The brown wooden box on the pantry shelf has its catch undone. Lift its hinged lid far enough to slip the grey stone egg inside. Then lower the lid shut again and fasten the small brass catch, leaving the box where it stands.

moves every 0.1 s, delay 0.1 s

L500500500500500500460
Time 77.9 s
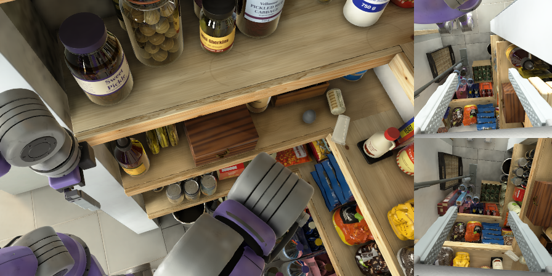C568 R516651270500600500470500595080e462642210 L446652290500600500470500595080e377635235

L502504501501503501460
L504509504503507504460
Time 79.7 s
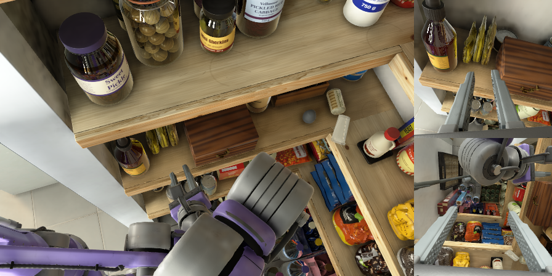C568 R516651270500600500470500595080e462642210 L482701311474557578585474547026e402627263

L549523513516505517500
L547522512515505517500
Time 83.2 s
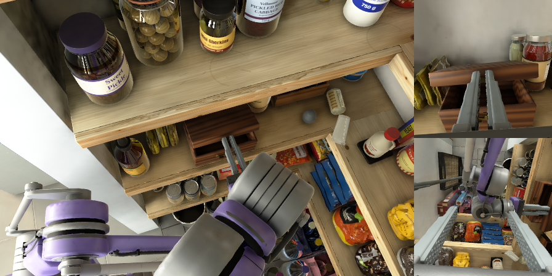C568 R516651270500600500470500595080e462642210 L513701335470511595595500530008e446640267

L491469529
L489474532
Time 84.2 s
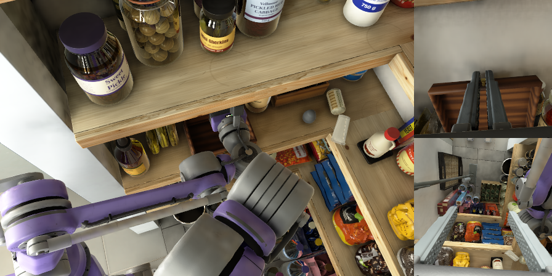C568 R516651270500600500470500595080e462642210 L502682369471511595596500530008e433634273

L497503508
L498503505
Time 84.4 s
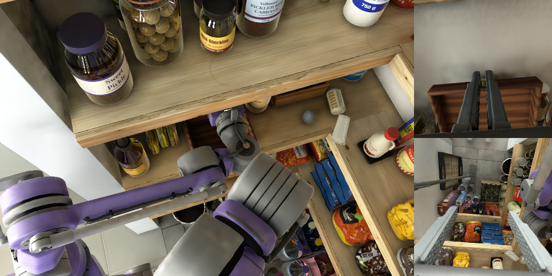C568 R516651270500600500470500595080e462642210 L501682372471511595596500530008e433635273

hold
hold
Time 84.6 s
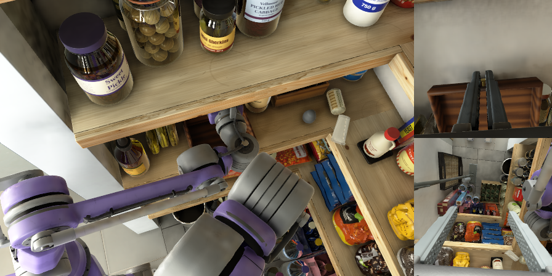C568 R516651270500600500470500595080e462642210 L501683373471511595595500530008e434635274

hold
L500500500
hold
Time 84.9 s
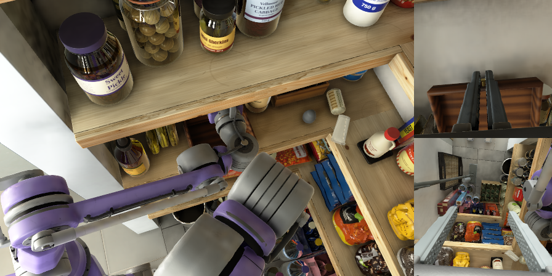C568 R516651270500600500470500595080e462642210 L500683374471511595595500530008e434635274

hold
hold
L500500499500500500540
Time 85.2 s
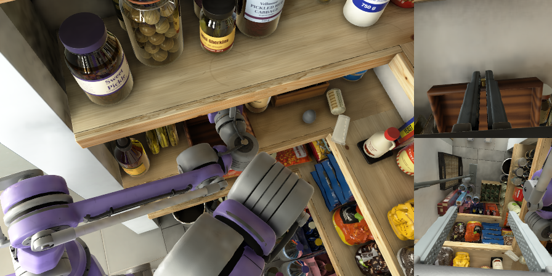C568 R516651270500600500470500595080e462642210 L500683374470511595595500530008e434635274

L500500500500500500540
L500500500500500500540
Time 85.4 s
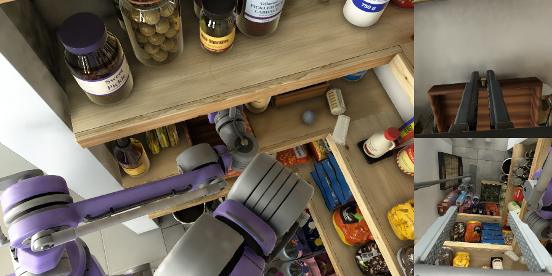C568 R516651270500600500470500595080e462642210 L500683374471511595595500530019e434635274

L500500500500500500530
hold
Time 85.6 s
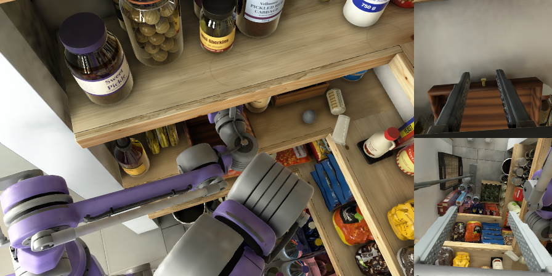C568 R516651270500600500470500595080e462642210 L500683374471511595595500530048e434635274

hold
L501500496
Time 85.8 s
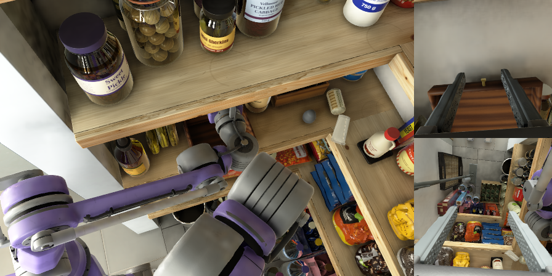C568 R516651270500600500470500595080e462642210 L500683374471511595595500530056e434635274

L504501486
L510503478
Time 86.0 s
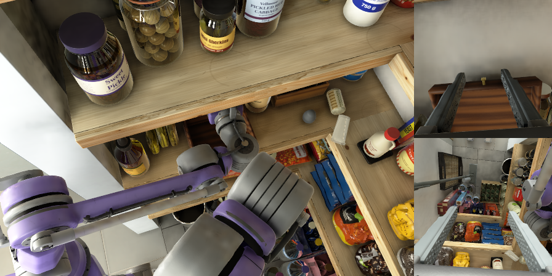C568 R516651270500600500470500595080e462642210 L501683372470511595595500530056e434635274

L517505475498502501500
L526511479494507501500
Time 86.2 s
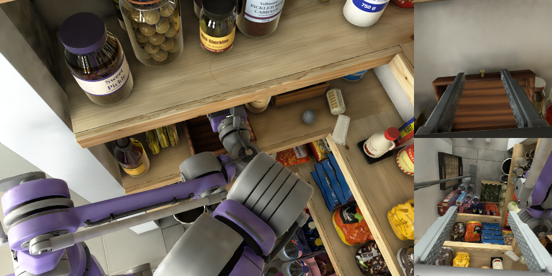C568 R516651270500600500470500595080e462642210 L504684367471511595596500529056e434635273

L538520488489512501500
L548527496486516502500
